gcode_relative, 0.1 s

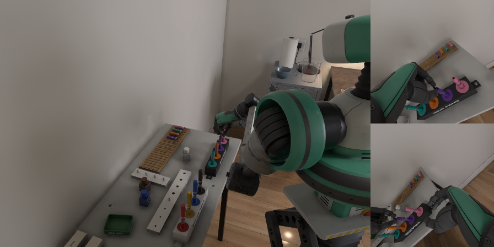R 584 25 104, -45 84 -30, 86 32 -40, 27, tips 15 26 124, 24 68 125, 6 67 125, -10 40 66, -22 39 60. L 506 170 127, 6 8 -99, -56 -82 -10, 0, tips 14 -37 125, 16 -59 125, 6 -44 69, -10 -41 62, -21 -40 56. Base. Camera -469 573 840, 82 -20 -54, -24 -97 0

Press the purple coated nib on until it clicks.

T1 G91 G1 X0.0 Y0.0 Z0.0 A0.0 B0.0 C0.0 S27.0
T2 G91 G1 X0.0 Y0.0 Z0.0 A0.0 B0.0 C0.0 S6.2
T2 M100 (index) 0.0 1.0 0.1
T2 M100 (ring) 0.0 -1.0 0.0
T2 M100 (little) 0.0 0.0 1.0
